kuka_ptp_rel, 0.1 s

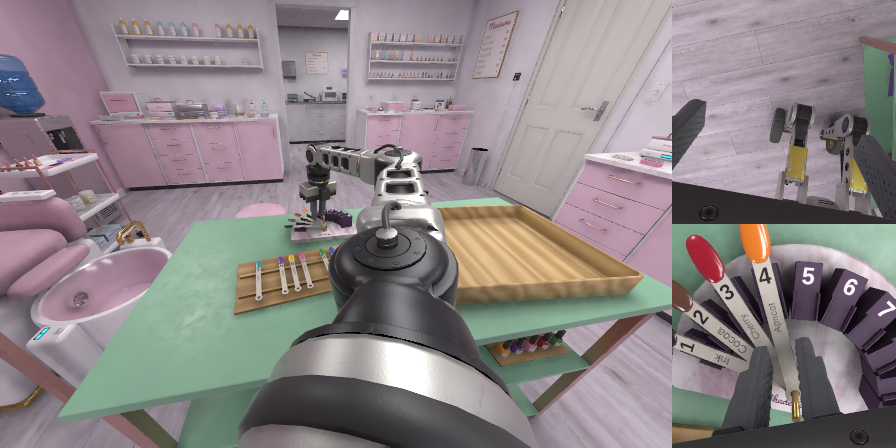R joints 80 94 -85 57 93 -80 2, 288 -721 61, 8 -6 -99, -63 -78 0, 19. L joints 147 38 -126 79 -50 103 -149, 439 260 354, 0 0 -100, 0 -100 0, 110. Torso joints 273. Base. Head -76 31. Camera 62 -87 429, 21 -83 -52, -97 -25 0

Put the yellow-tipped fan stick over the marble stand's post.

R: PTP_REL {A1 1.10, A2 0.55, A3 2.22, A4 1.32, A5 -1.84, A6 -2.80, A7 0.80}
